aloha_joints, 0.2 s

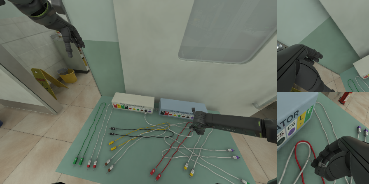R joints 77 66 -121 107 -130 66 -17, 412 -375 53, 21 27 -94, -14 -94 -30, 8, tips 12 30 104, 20 50 105, 6 51 105, -9 36 47, -18 35 43. L joints 153 50 -127 101 104 -72 43, 512 248 552, 0 0 -100, -100 0 0, 81, tips 13 10 103, 18 -89 104, 3 -90 105, -11 -90 102, -24 -88 86. Torso joints 802. Base. Camera 135 0 694, 70 0 -71, 1 -100 0
[2.669, 0.876, -2.212, 1.762, 1.809, -1.248, 0.755, 1.00, 0.013, 0.010, 0.103, 0.018, -0.089, 0.104, 0.003, -0.090, 0.105, -0.011, -0.090, 0.102, -0.024, -0.088, 0.086, 1.348, 1.157, -2.109, 1.873, -2.269, 1.152, -0.302, 0.10, 0.012, 0.030, 0.104, 0.020, 0.050, 0.105, 0.006, 0.051, 0.105, -0.009, 0.036, 0.047, -0.018, 0.035, 0.043, 0.802, 0.000, 0.000, 0.000]

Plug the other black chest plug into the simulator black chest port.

[2.671, 0.877, -2.212, 1.763, 1.809, -1.249, 0.755, 1.00, 0.013, 0.010, 0.103, 0.018, -0.089, 0.104, 0.003, -0.090, 0.105, -0.011, -0.090, 0.102, -0.024, -0.088, 0.086, 1.337, 1.143, -2.108, 1.850, -2.270, 1.141, -0.301, 0.00, 0.014, 0.046, 0.098, 0.019, 0.041, 0.102, 0.005, 0.042, 0.101, -0.009, 0.036, 0.047, -0.018, 0.035, 0.043, 0.802, 0.000, 0.000, 0.000]
